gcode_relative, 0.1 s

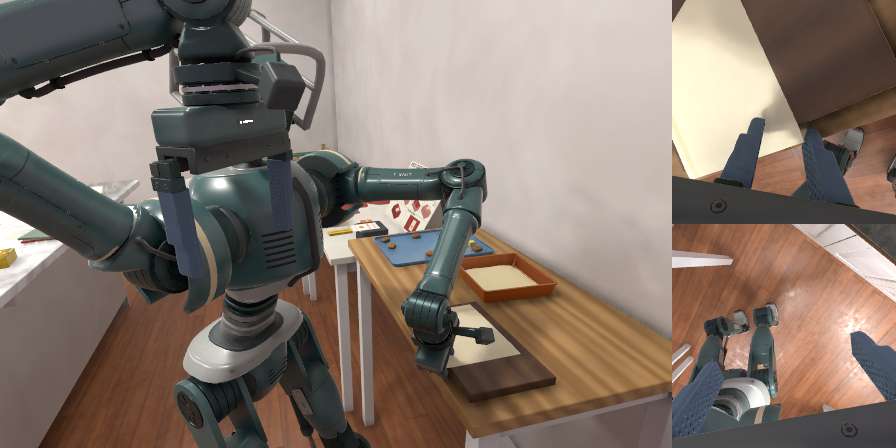R 294 -295 432, 0 0 -100, 0 -100 0, 110. L 377 116 30, 1 54 -84, -2 -84 -54, 34. Base. Camera 558 -538 563, -51 79 -33, 85 53 -5

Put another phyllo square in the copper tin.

T2 G91 G1 X0.1 Y1.1 Z3.9
